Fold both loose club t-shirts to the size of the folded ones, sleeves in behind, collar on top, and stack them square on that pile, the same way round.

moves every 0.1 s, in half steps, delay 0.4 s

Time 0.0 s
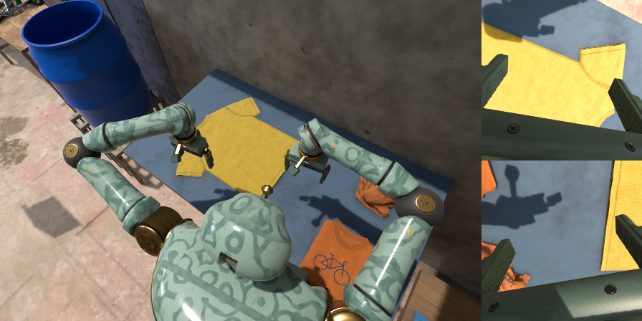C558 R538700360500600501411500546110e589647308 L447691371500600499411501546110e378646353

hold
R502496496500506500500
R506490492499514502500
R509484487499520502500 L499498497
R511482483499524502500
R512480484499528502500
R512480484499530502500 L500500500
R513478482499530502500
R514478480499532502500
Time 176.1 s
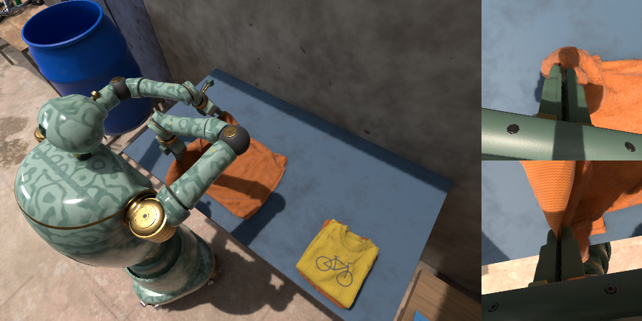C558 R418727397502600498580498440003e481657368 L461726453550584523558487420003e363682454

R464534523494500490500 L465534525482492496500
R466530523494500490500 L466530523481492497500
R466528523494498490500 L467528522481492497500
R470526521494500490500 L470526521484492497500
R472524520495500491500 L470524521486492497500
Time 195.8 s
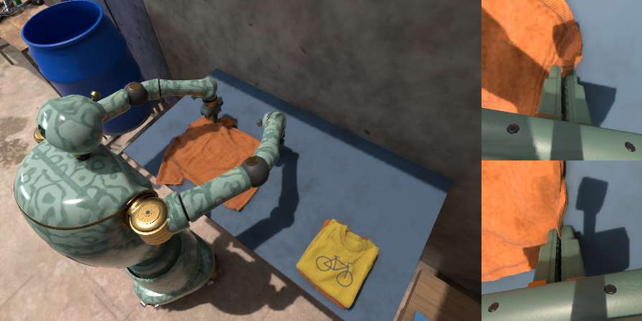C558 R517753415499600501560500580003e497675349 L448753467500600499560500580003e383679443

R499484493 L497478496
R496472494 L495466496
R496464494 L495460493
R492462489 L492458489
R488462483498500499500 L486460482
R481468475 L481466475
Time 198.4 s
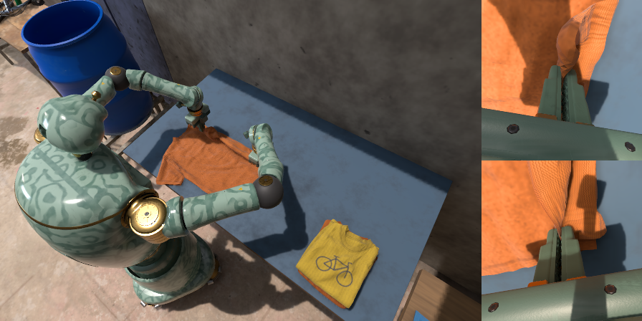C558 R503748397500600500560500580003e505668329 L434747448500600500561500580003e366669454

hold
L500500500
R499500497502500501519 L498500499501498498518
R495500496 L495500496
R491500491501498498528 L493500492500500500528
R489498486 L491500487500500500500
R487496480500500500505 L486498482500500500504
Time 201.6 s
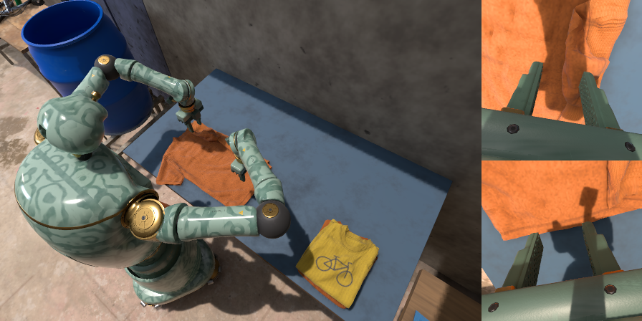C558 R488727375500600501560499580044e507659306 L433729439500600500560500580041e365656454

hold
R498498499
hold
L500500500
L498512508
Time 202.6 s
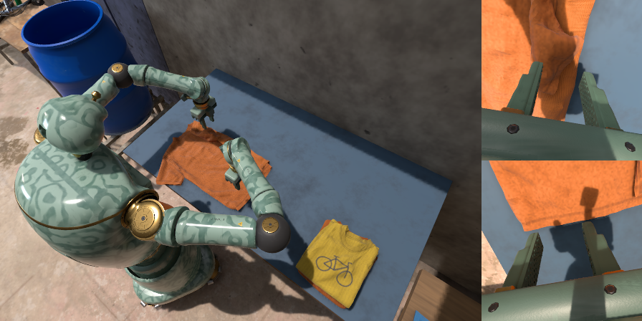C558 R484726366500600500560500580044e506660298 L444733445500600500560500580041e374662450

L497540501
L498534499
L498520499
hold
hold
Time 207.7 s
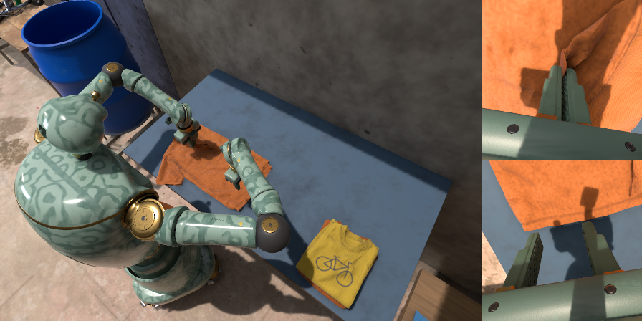C558 R484726366500600500560500580044e506660298 L425747426500600499561500580003e365664455

L486496482
L486494480
L484488479
L482478478
L479460479
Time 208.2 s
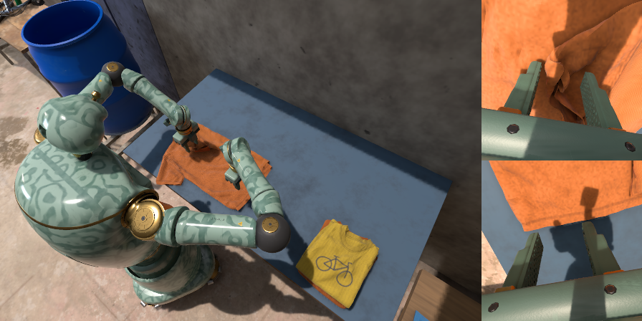C558 R484726366500600500560500580044e506660298 L424747424500600500560500580044e366663454

L478442480
L478424482
L480420486
L487446491
hold
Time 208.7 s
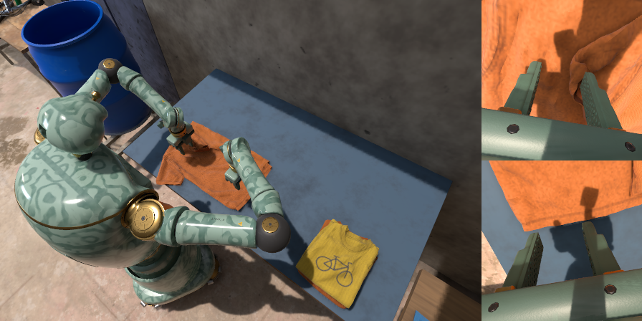C558 R484726366500600500560500580044e506660298 L419742418500600500560500580044e364659455

L500498500
hold
hold
hold
B497498500
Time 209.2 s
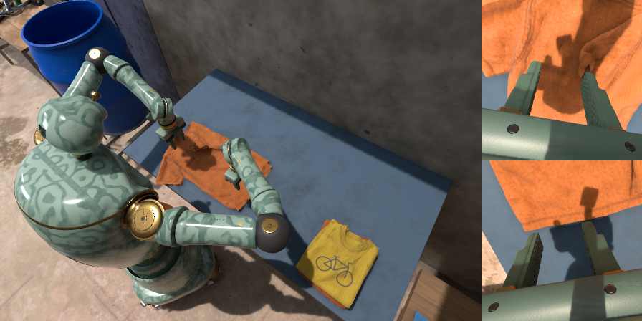C558 R484726366500600500560500580044e506660298 L415727415500600500560500580044e360648454

B488493500
B477487500
B467482500
B463480499
B464480499
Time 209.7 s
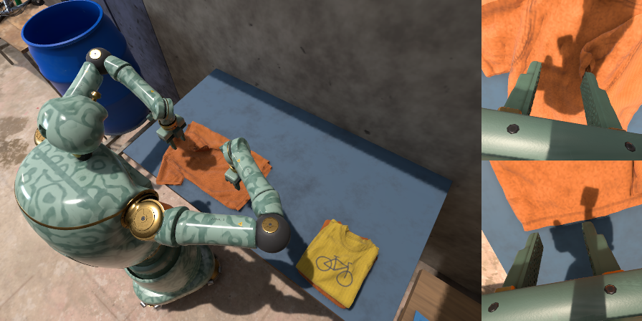C558 R484726366500600500560500580044e506660298 L415728415500600500560500580044e360648454

B470484500
B480489500
B492495500
hold
hold
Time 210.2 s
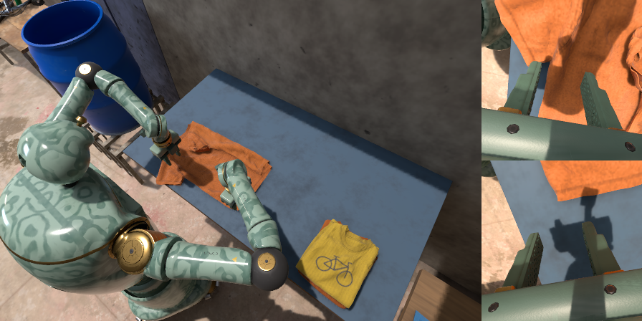C558 R481726345500600501560499580044e503660279 L412727394500600500560500580044e358648435

hold
hold
hold
hold
R490512511 L482510496
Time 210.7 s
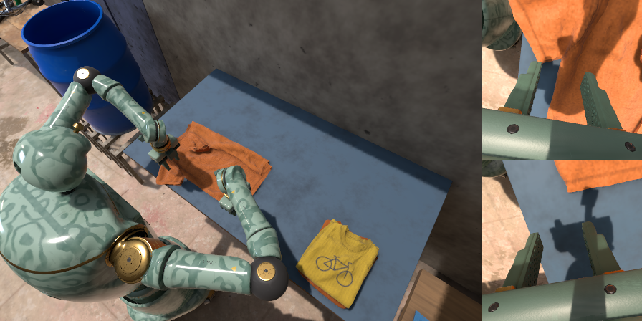C558 R481726341500600500560500580044e503660273 L412728390499600500560500580044e357648429

R482524522 L465522490500500500503
R476530531 L454530489
R473534536 L448534488
R473536536 L446534487
R473538536500500500500 L446534487
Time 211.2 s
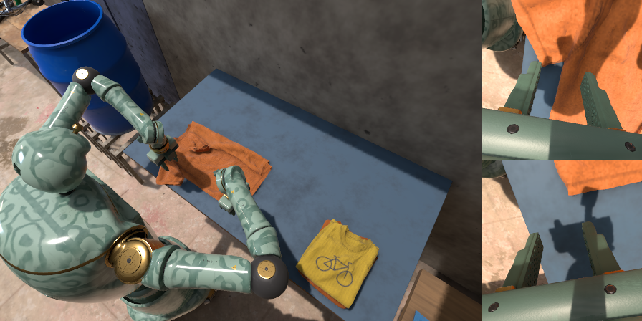C558 R479728343500600500560500580044e503660274 L409729389500600500560500580044e356648429

R475532532 L453530488
R481526526 L461524490500500500503
R488516514 L477514493
hold
hold
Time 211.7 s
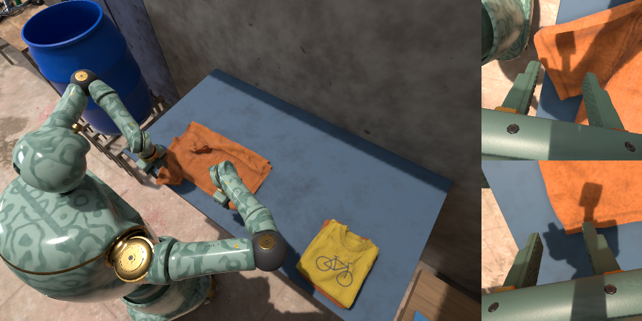C558 R472738352500600500560500580044e504664289 L396738386500600500560500580047e350653433

hold
hold
hold
hold
R508512493500500500503 L493512492501500498500
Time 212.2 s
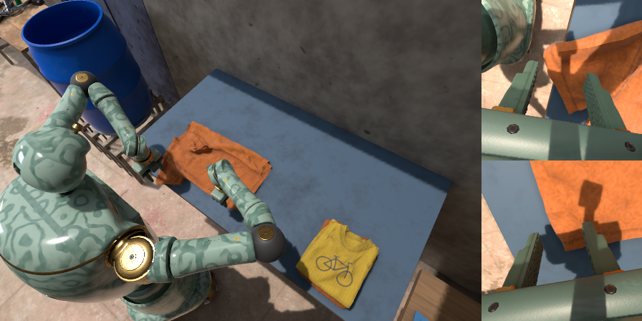C558 R470741355500600500560500580044e503666294 L392741385500600500560500580050e348656434

R516526490 L489526486
R512536493 L493536488
R504540497 L498538495
R498536499 L498536499
R498528499 L498528499
R500518500 L500518500
R501512498 L500512500
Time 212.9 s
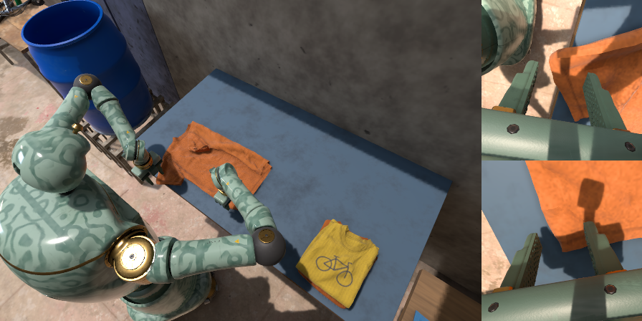C558 R473746354500600500560500580047e504668292 L390745383500600500560500580050e349660434

R502504501 L503504504
R503500504500500500492 L504500506500500500491
R505502504 L504500506
R503502504500500500492 L504500506500500500483
R503500504 L504498506
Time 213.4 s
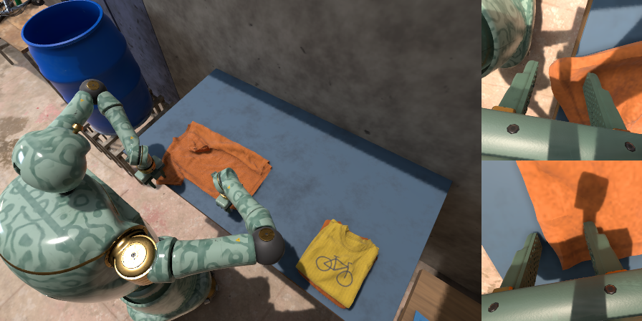C558 R473753354500600500560500580047e503672294 L390752383500600500560500580050e350665434

R502500505500500500490 L505498507500500500492
R506500510500500500490 L510500512
R506500510500500500490 L511500514500500500490
R505500507500500500490 L508498511500500500490
R503500504500500500494 L505498504500500500492
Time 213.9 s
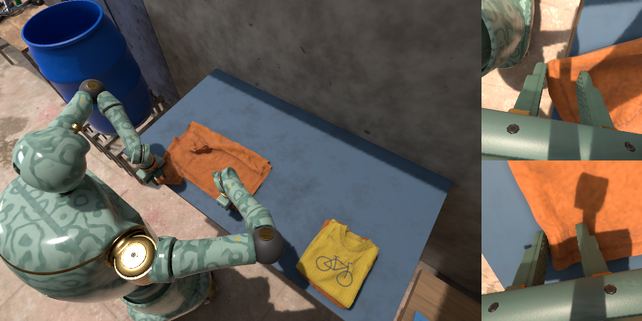C558 R474753355500600500560500580031e503672294 L391753385500600500560500580033e350665434

R502500501500500500495 L502498501500500500492
L501500498500500500495
hold
L498500499
hold
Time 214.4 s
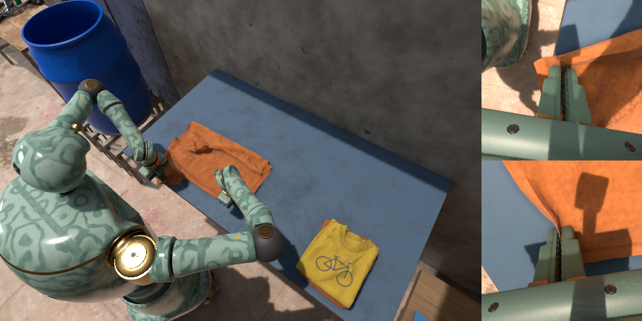C558 R475753357500600500560500580003e503672295 L393753387500600500560500580004e349665434

hold
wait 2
L501486503500500500511
L501476507500502500537
L502478514
L502488519500500500500
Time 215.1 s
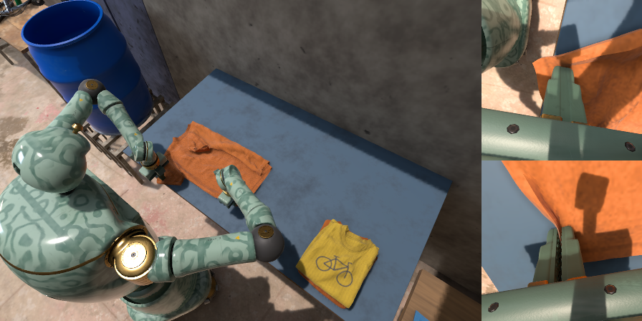C558 R475753357500600500560500580003e503672295 L393753387500600500560500580000e349665434

L502502514
L500512509
L500516504
L499516502
L498510499
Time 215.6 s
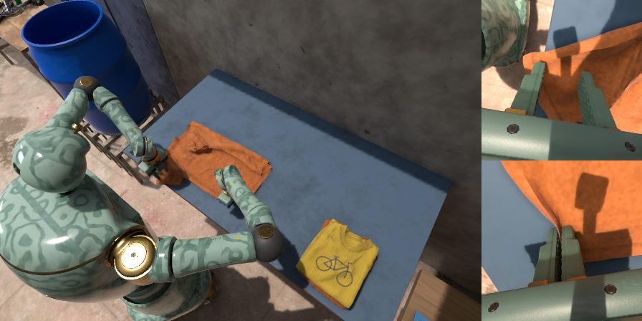C558 R475753357500600500560500580003e503672295 L394749391500600500561500580037e347662434

L501504498
L501500498
hold
hold
L500500500
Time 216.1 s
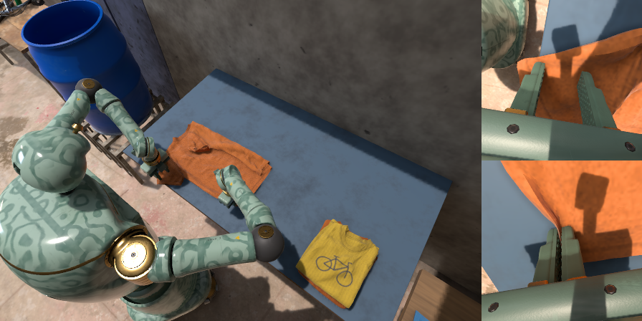C558 R475753357500600500560500580003e503672295 L394752391500600500561500580037e346664435

L500502500
L500504500
L498506499
hold
L500504500
L502506501
L503504504500500500492
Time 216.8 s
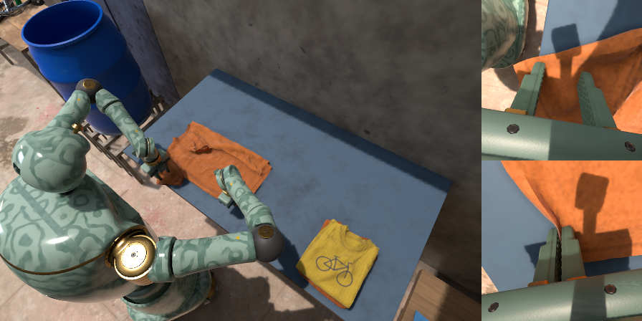C558 R475753357500600500560500580003e503672295 L394753391500600500561500580037e347665435

L504504506
L505504507500500500493
L509504513
L512504517501500498490
L507504512501500498490
L502504505500500500494
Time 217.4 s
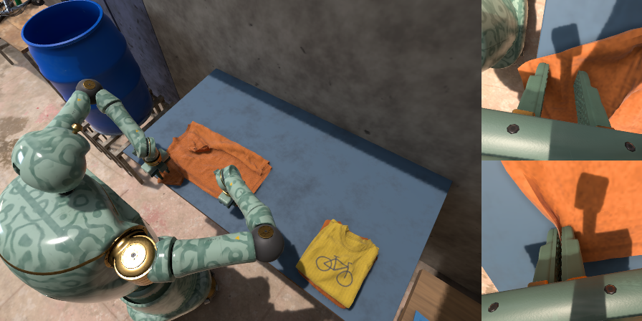C558 R475753357500600500560500580003e503672295 L395753392500600500561500579029e347665435

L501504503500500500494
hold
hold
hold
hold
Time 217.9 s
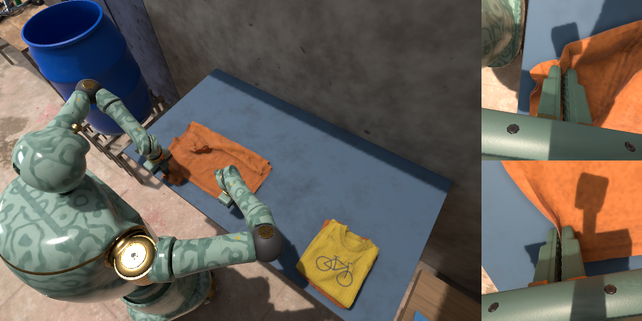C558 R475753357500600500560500580003e503672295 L397753395501600500561500579004e346665435

hold
hold
hold
hold
hold
hold
L500506500
hold
L499504502
hold
hold
hold
hold
hold
hold
hold
hold
hold
hold
L500506500
hold
L500504500
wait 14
L498506499
hold
L500504500
hold
hold
hold
hold
hold
hold
hold
R501488503 L501488503502498501500
R503476504 L503470504
R503470504 L505456504500498500500
R501472503 L504450506
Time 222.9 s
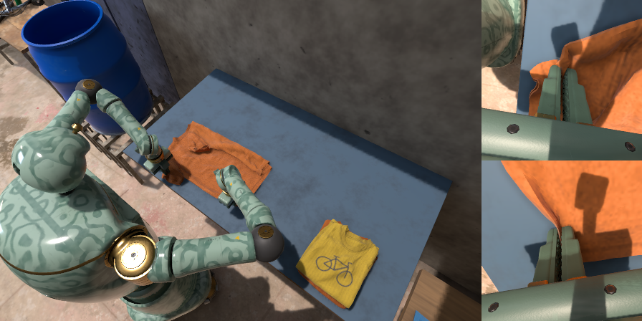C558 R475753357500600500560500580003e503672295 L397753395501600500561500579004e346665435

R502472505 L509450513
R505476507 L514452518
R510478512 L522454528
R512478517 L528458538
R514482520 L532466545499500502500
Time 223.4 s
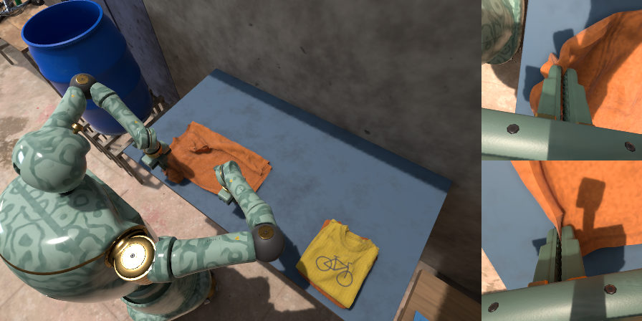C558 R476746358500600500560500580003e503669295 L398744396501600500560499580004e345659435

R516486521 L536472549
R516492521 L538484550
R517498524 L537494552
R517502524 L537504552
R516506521 L538510550
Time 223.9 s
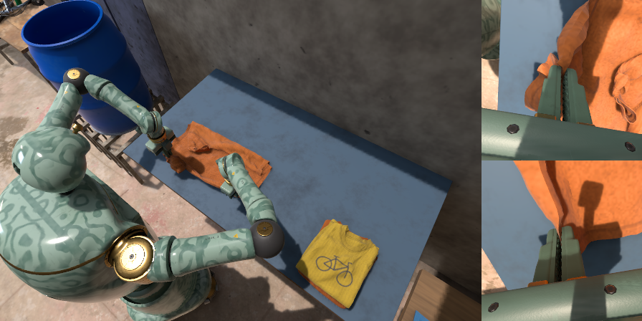C558 R479741362500600500560500580003e503666297 L405733406500600500560500580004e344652434

R514512520 L533518545
R514516518 L529526541
R511518514 L524534532
R506520510 L518538522
R504520506 L511538514
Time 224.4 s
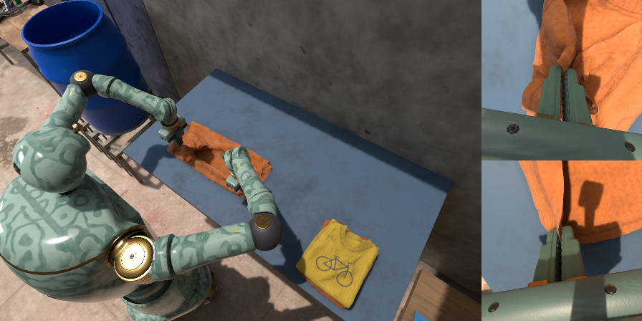C558 R484741368500600500560500580003e502666301 L416733420499600500560501580004e348654433

R503520504 L506536510
R502512501 L502522505
hold
hold
hold
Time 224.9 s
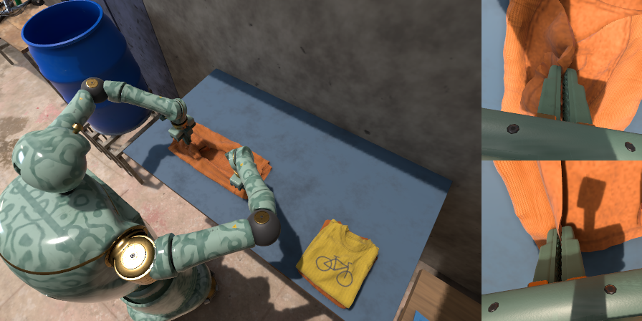C558 R486747372500600500560500580003e501669304 L421743427499600500560500580004e354662433

R504500506 L504500502
R508500511 L508500506
R509502513500502500500 L509500509498500499500
R509502513 L507500508
R509500513 L507500508
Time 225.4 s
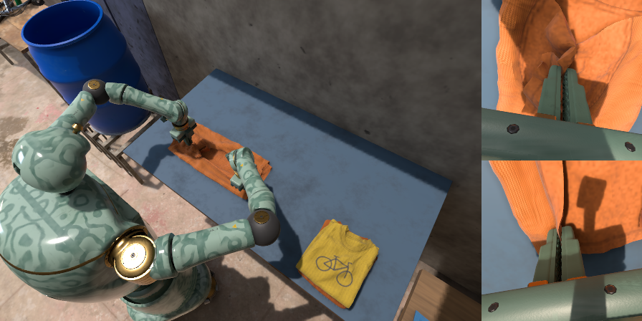C558 R486748372500600500560500580003e501670305 L421745428500600501560500580004e354664433

R507500512 L507500508501502498500
R505500507
hold
hold
hold
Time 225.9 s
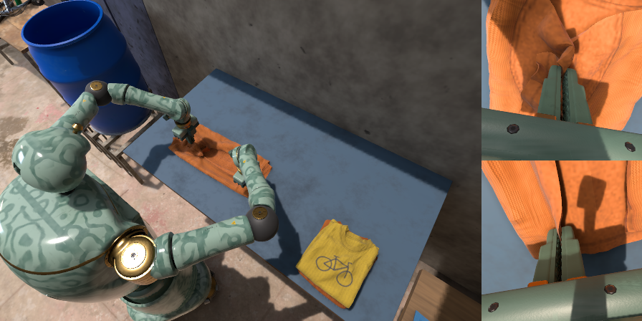C558 R489748376500600500561500580003e500670308 L424745430500600500560500580004e356666432

R500500500500498500519 L501500503499498502517
R503502504500498500537 L504502506499498502535
R506500510 L507500508
R510496516501500498504 L510498512500500500505
R513494520 L514496518
R516496521 L515496523
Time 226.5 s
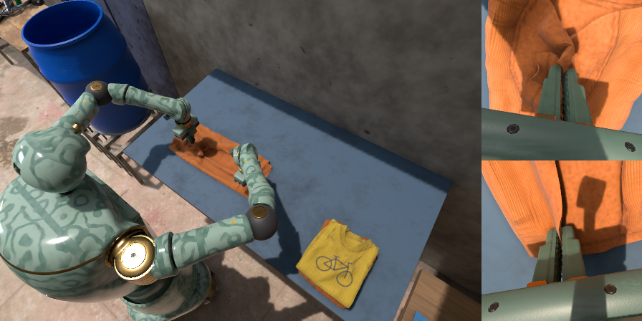C558 R490749376500600500560500580018e500670309 L424745431500600500560500580009e356666432

R519494525 L519496525
R518490527 L519494525
R515474523 L516482521
R512454517 L512468517
R505424504 L504450506e503466499
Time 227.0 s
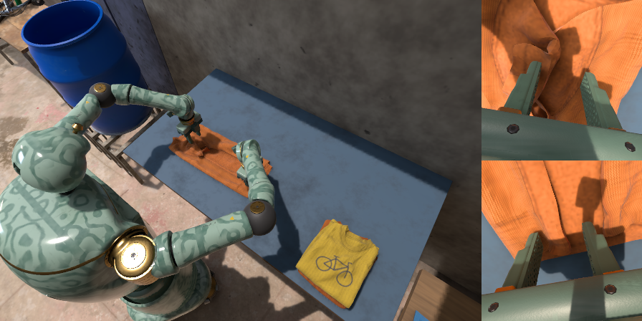C558 R493748381501600500560500580044e499671312 L427745435500600499560501580044e359667431

R495408496 L497438496
R495436493 L496456494
L497484496
R500500500499500502500
hold
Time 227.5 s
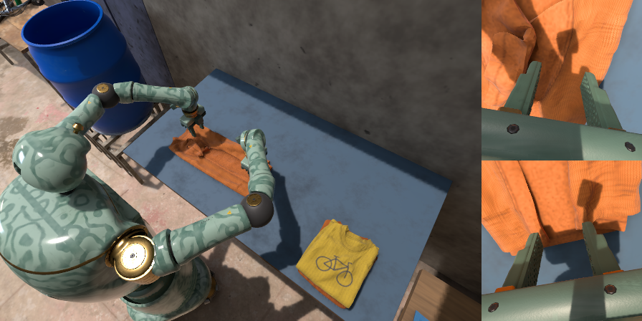C558 R497738386501600500560499580044e498666315 L431739440500600500560501580044e362665429

hold
R499498497
B502502500
B505504500
B509507500
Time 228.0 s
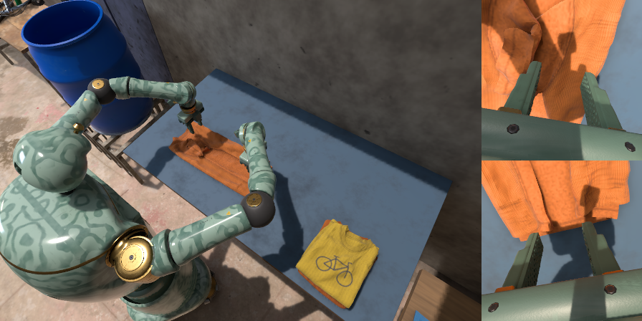C558 R496730385500600500560500580044e498661314 L431733440500600500560501580044e361661430

B512510500
B515512500
B517513500
B519515500
B519516500
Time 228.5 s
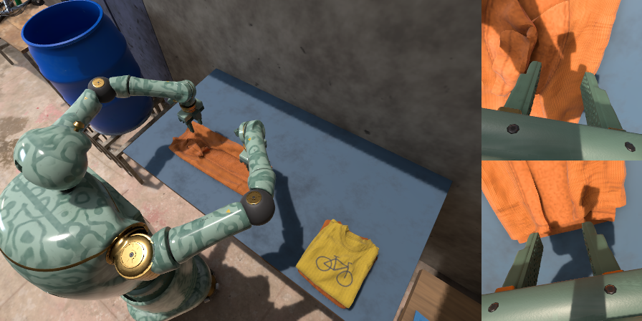C558 R496730388500600500560500580044e498661317 L431733442500600500560500580044e361661432

B518515500
B518514500
B517513500
B514511500
B511509500
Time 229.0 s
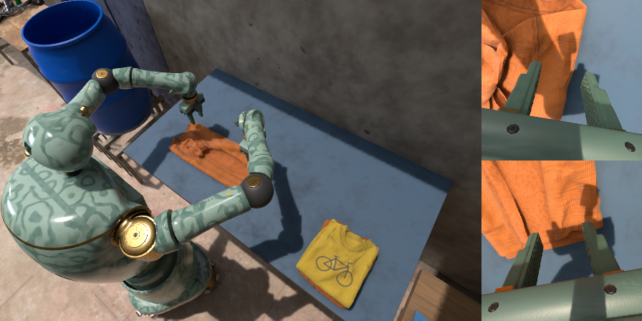C558 R496730400500600500560500580044e498661328 L430733454500600500560501580044e361661444

B507506501
B504503500
hold
hold
hold
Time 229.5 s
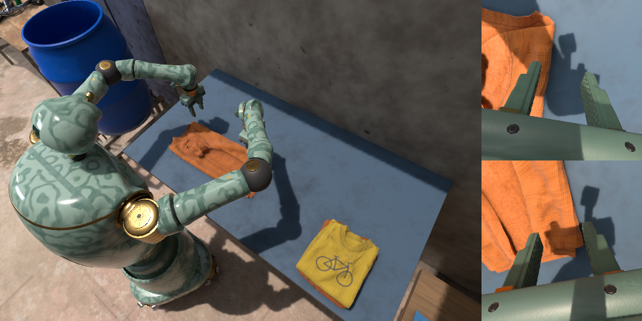C558 R496730411500600500560500580044e498661339 L430733465500600499560501580044e361661455

hold
L499498497500502500500
L496496485500510500500
L492494471500518500500
L489494463500524500500
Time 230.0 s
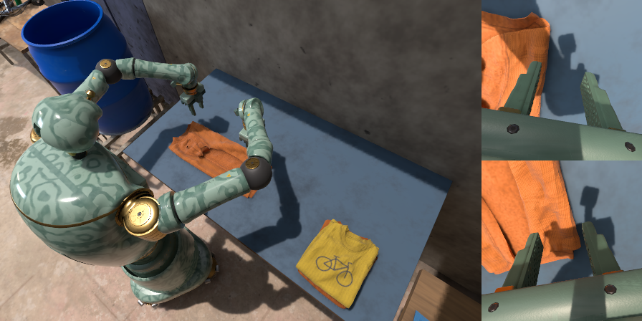C558 R496730412500600500560500580044e498661340 L430733466500600500560500580044e361661456

L489494459500526500497
L488494456500528500500
L487494454500530500500
L487496454500532500500
L488496452500534500500
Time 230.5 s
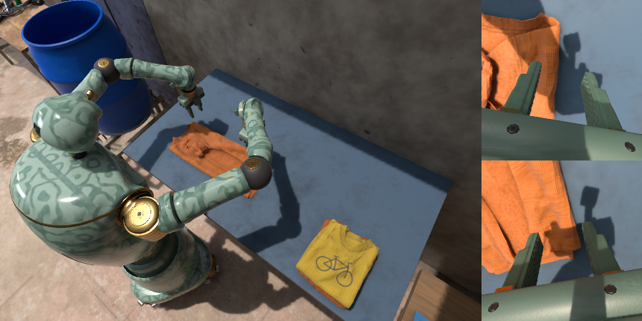C558 R496730412500600500560500580044e498661340 L429732461500600500569500573044e359660457

L489498450500534500500
L488498452500536500497
L490498453500536500500
L491498451500538500500
L492500454499538502500
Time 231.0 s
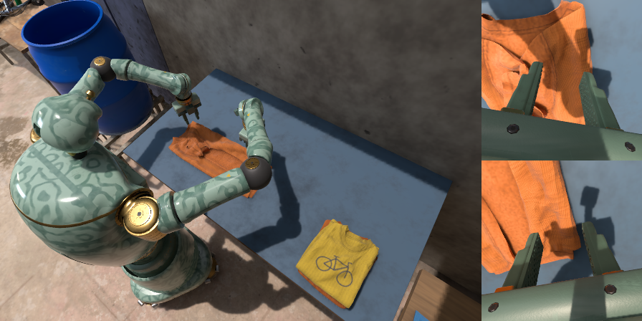C558 R496730412500600500560500580044e498661340 L426731448500600500587500550041e356659458

L491500455499538502500
L491504455500538500500
L493506456500538500497
L493508459500536500500e511506496
L494512462500536500500e511508496
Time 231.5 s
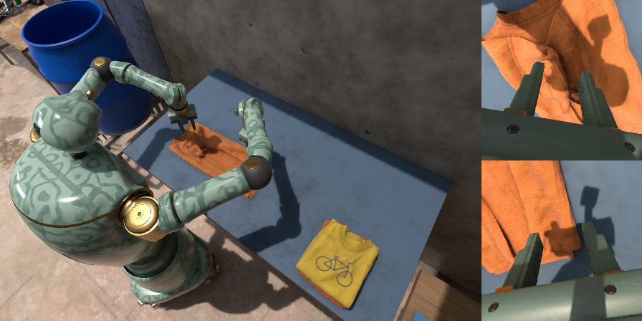C558 R496730412500600500560500580044e498661340 L423731436500600500599500517038e356660458

L495514464500534500500e511512496
L497514465500534500500
L496516467499534502500
L495518469499532502500
L498516472498528499500
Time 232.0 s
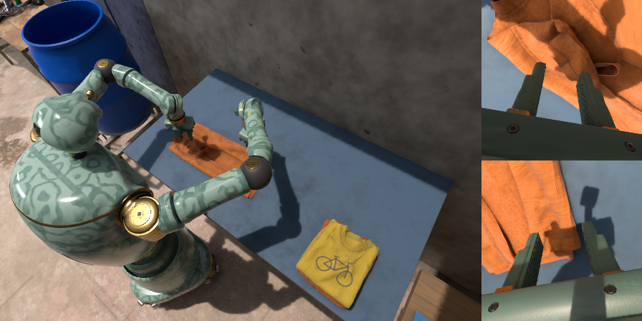C558 R496730412500600500560500580044e498661340 L421733424500600501598500481035e359662457

L499516475498526499497
L497514479500524500500
L498512481500522500500
L499508488
hold
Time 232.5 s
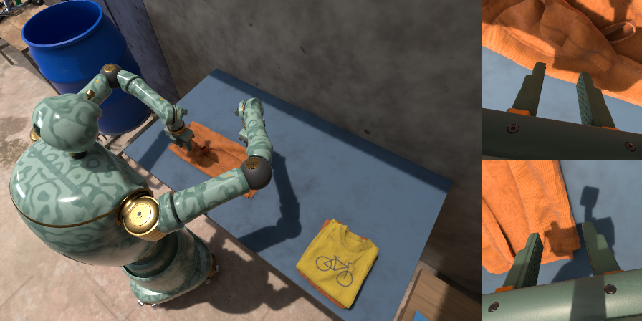C558 R496730412500600500560500580044e498661340 L420738416500600500588500452035e362667456

hold
hold
hold
hold
L501512503501502498500
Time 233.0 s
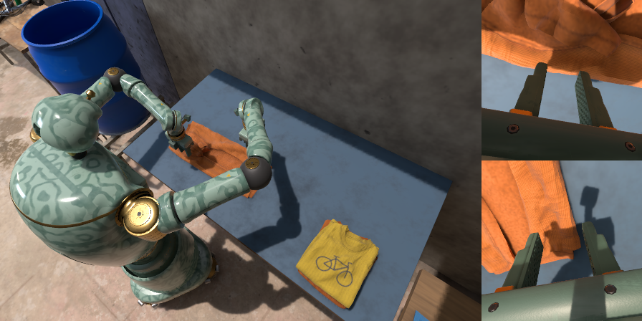C558 R496730412500600500560500580044e498661340 L420741412500600500580500440032e364670455

L503526504
L504528506
L506522510
L512514517
L517504524
L522500528
L524498532
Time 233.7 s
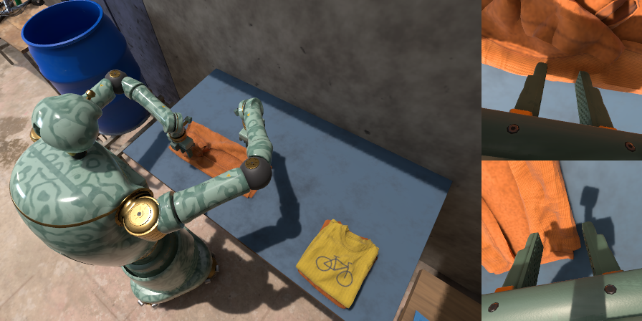C558 R496730412500600500560500580044e498661340 L421746413500600500580500439032e364674454

L525498535
L525496535
L525496535
L525496535
L528498534
